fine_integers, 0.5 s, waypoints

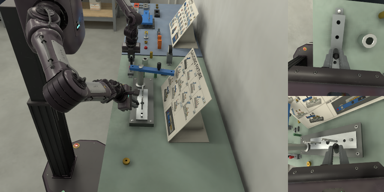R 378 -109 964, 47 46 -76, 5 -87 -49, 15. L 332 374 916, 0 18 -98, 100 0 0, 15. Base. Camera 416 -1001 1754, 0 77 -64, 100 2 3
37845,-10936,96411,-25441,1038,-6515,1460,33181,37446,91575,-21309,-21232,-1842,1476,0,0,0

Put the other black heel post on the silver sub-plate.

39452,-11307,96611,-26357,-5657,-10279,0,33203,37425,91656,-21337,-21242,-1866,0,12,4,-1
